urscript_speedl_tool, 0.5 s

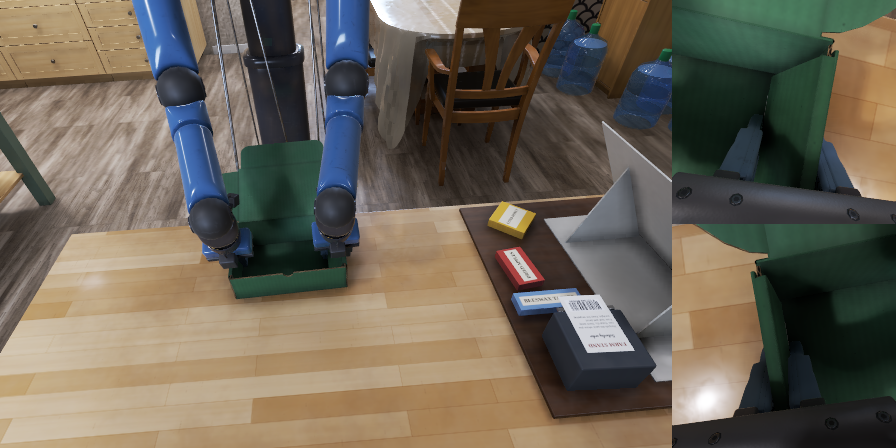R -252 681 632, -4 92 39, 99 -1 11, 14. L -30 682 655, -3 92 40, 99 -1 11, 42. Base. Camera 705, -3 67 74, 100 4 0

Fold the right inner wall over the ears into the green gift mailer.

speedl(in_tool([0.000, 0.000, 0.000, 0.00, 0.00, 0.00]), a=5) # right
rq_move(225) # right
speedl(in_tool([0.005, 0.008, -0.010, 0.01, 0.00, 0.01]), a=5) # left
rq_move(181) # left
set_base([0.000, 0.000, 0.000])
